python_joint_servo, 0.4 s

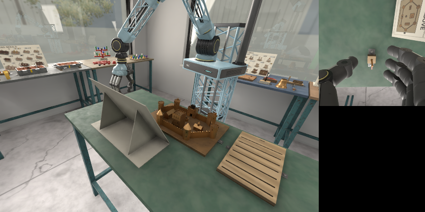R joints -19 45 -38 110 49 42 -66, 685 -93 120, 4 7 -100, 96 27 6, 58, tips 0 -42 176, 30 40 178, 0 40 178, -30 39 178. Torso joints 608. Base. Camera 948 794 483, -46 -75 -47, -86 51 3
arm.servo_j([-0.331, 0.783, -0.669, 1.916, 0.855, 0.729, -1.152])
arm.gripper.move(0.058)
arm.move_thumb(0.000, -0.042, 0.176)
arm.move_index(0.030, 0.040, 0.178)
arm.move_middle(0.000, 0.040, 0.178)
arm.move_ring(-0.030, 0.039, 0.178)
torso.move(0.608)
base.move(0.000, 0.000, 0.000)

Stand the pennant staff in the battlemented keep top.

arm.servo_j([-0.232, 0.847, -0.642, 1.840, 0.879, 0.741, -1.220])
arm.gripper.move(0.059)
torso.move(0.609)
